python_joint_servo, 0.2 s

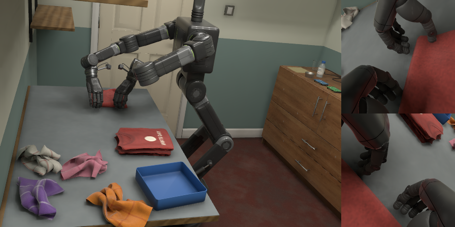R joints 70 -4 -83 39 103 -67 -73, 503 96 26, 2 -7 -100, -31 95 -7, 44, tips 15 17 125, 21 76 125, 4 76 125, -12 77 121, -28 79 109. L joints 68 23 -102 113 39 -107 137, 374 92 24, -2 -2 -100, -72 -70 3, 44, tips 15 -17 124, 21 -77 125, 4 -76 125, -13 -77 122, -28 -79 109. Torso joints 342. Base. Camera 608 1874 784, -26 -88 -40, -97 22 13
right.servo_j([1.222, -0.076, -1.450, 0.684, 1.789, -1.171, -1.277])
right.gripper.move(0.044)
right.move_thumb(0.015, 0.017, 0.125)
right.move_index(0.021, 0.076, 0.125)
right.move_middle(0.004, 0.076, 0.125)
right.move_ring(-0.012, 0.077, 0.121)
right.move_little(-0.028, 0.079, 0.109)
left.servo_j([1.193, 0.396, -1.772, 1.973, 0.689, -1.868, 2.398])
left.gripper.move(0.044)
left.move_thumb(0.015, -0.017, 0.124)
left.move_index(0.021, -0.077, 0.125)
left.move_middle(0.004, -0.076, 0.125)
left.move_ring(-0.013, -0.077, 0.122)
left.move_little(-0.028, -0.079, 0.109)
torso.move(0.342)
base.move(0.000, 0.000, 0.000)

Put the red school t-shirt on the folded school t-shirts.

right.servo_j([1.217, -0.081, -1.448, 0.671, 1.788, -1.169, -1.287])
right.move_index(0.021, 0.077, 0.125)
right.move_little(-0.027, 0.079, 0.109)
left.servo_j([1.188, 0.396, -1.776, 1.968, 0.682, -1.863, 2.399])
left.move_middle(0.004, -0.077, 0.125)
